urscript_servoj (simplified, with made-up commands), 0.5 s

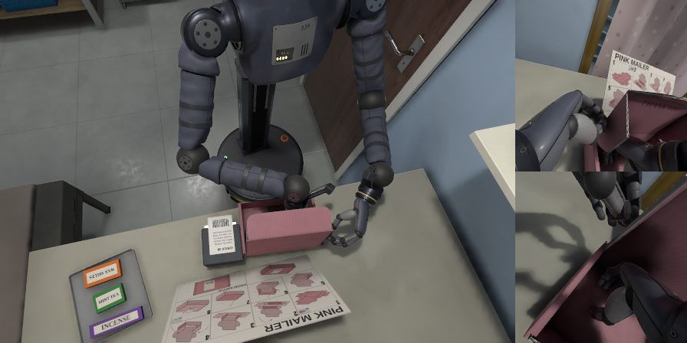R joints 36 25 -54 97 22 -85 58, 523 -105 843, -19 3 -98, 97 -12 -19, 42, tips 15 19 124, 21 77 125, 4 76 126, -13 75 122, -27 77 109. L joints 28 13 -33 87 57 -41 35, 590 -52 962, -5 -87 -50, -99 10 -7, 0, tips 16 -48 119, 20 -57 122, 4 -60 123, -13 -61 121, -28 -63 109. Torso joints 759. Base. Camera 634 -319 1739, -35 17 -92, 36 93 4
right: servoj([0.6299, 0.4406, -0.9453, 1.6940, 0.3777, -1.4867, 1.0202])
right: rq_move(144)
right: set_thumb([0.015, 0.019, 0.124])
right: set_index([0.021, 0.077, 0.125])
right: set_middle([0.004, 0.076, 0.126])
right: set_ring([-0.013, 0.075, 0.122])
right: set_little([-0.027, 0.077, 0.109])
left: servoj([0.4940, 0.2222, -0.5789, 1.5114, 0.9923, -0.7107, 0.6145])
left: rq_move(255)
left: set_thumb([0.016, -0.048, 0.119])
left: set_index([0.020, -0.057, 0.122])
left: set_middle([0.004, -0.060, 0.123])
left: set_ring([-0.013, -0.061, 0.121])
left: set_little([-0.028, -0.063, 0.109])
set_torso([0.759])
set_base([0.000, 0.000, 0.0000])

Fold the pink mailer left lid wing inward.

right: servoj([0.6239, 0.4229, -0.9553, 1.6394, 0.4069, -1.4728, 0.9994])
right: rq_move(124)
right: set_index([0.023, 0.086, 0.126])
right: set_middle([0.005, 0.081, 0.128])
left: servoj([0.5059, 0.2058, -0.5894, 1.4906, 1.0020, -0.7130, 0.6087])
left: set_thumb([0.017, -0.056, 0.115])
left: set_index([0.020, -0.050, 0.121])
left: set_middle([0.004, -0.058, 0.122])
left: set_ring([-0.013, -0.059, 0.121])
left: set_little([-0.028, -0.061, 0.109])
set_torso([0.757])
set_base([0.000, 0.000, -0.0010])
